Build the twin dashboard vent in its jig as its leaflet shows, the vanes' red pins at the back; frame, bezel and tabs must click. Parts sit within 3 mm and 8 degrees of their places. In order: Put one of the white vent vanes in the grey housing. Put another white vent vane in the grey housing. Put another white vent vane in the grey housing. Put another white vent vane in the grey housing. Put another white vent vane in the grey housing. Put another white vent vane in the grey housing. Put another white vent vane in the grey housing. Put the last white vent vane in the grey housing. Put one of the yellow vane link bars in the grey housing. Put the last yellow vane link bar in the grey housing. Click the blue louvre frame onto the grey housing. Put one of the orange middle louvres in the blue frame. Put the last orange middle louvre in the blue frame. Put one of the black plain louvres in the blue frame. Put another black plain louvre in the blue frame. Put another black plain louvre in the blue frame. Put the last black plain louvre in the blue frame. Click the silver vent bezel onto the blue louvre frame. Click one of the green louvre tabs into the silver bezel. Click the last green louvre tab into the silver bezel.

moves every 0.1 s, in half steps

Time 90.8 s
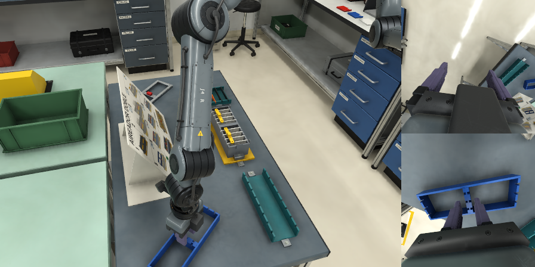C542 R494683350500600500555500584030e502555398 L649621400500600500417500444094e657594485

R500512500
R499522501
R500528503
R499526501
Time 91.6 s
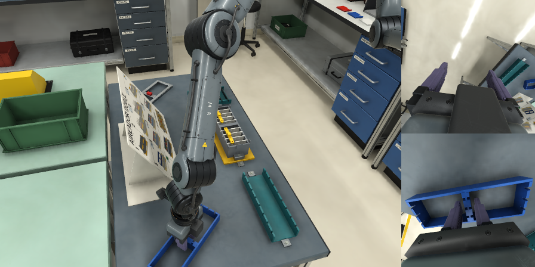C542 R494691350500600500554500584030e509563398 L649621400500600500417500444094e657594485

hold
R500502500
R500500500500500500470
R500500500
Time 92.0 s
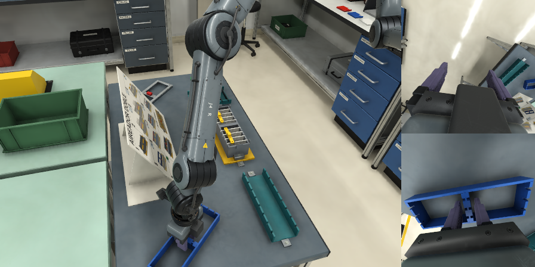C542 R494691350500600500554500584030e509564398 L649621400500600500417500444094e657594485

hold
hold
hold
hold
R500498500
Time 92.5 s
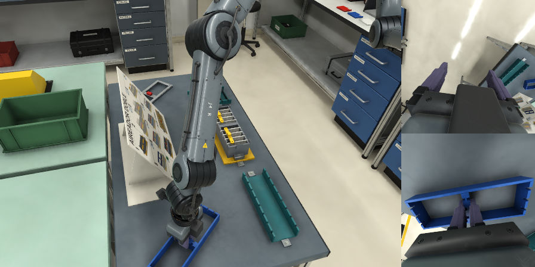C542 R494691350500600500554500584014e509564398 L649621400500600500417500444094e657594485

R500486500
R500470503
R501450510
R506436522
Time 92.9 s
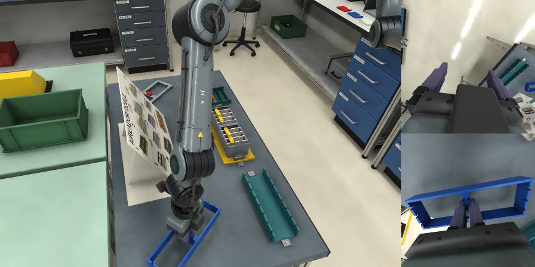C542 R495683351500600500554500584014e502556398 L649621400500600500417500444094e657594485

R514440543500492500500
R521456567501482499500
R529474587501480499500
R531484595501480499500
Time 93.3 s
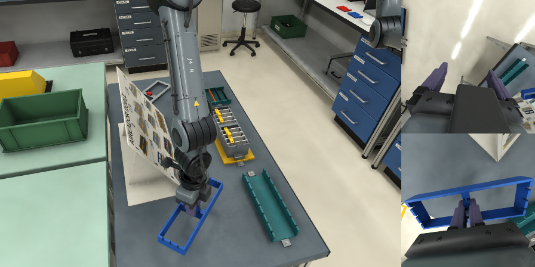C542 R499675364500600500545500589014e489541404 L649621400500600500417500444094e657594485

R532488600501478499500
R532488600501478499500
R532488597500478500500
R532488597500480500500
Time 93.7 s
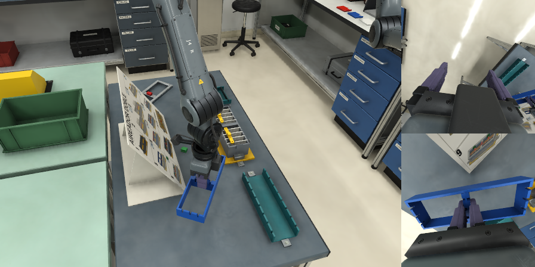C542 R507671389500600500528500596014e484534408 L649621400500600500417500444094e657594485

R531488598501480499500
R529488597501480499500
R531488598500478500500
R531488598500478500500
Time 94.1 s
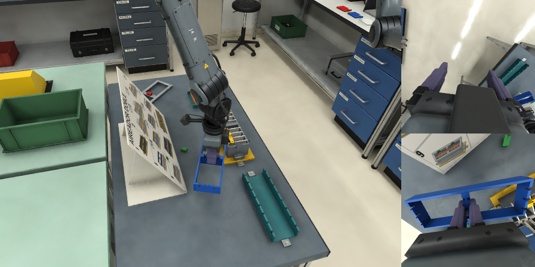C542 R514669410500600500512500599014e481530411 L649621400500600500417500444094e657594485

R532488597500480500500
R532486597500480500500
R531488598501480499500
R529488597501478499500
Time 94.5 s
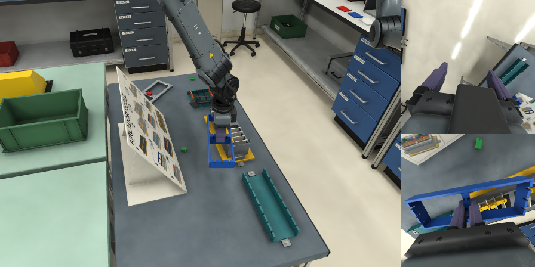C542 R520666429500600500498500600014e481532412 L649621400500600500417500444094e657594485

R529488597500478500500
R532488597500480500500
R530488594500480500500e513546497
R527490585500482500500e516552500
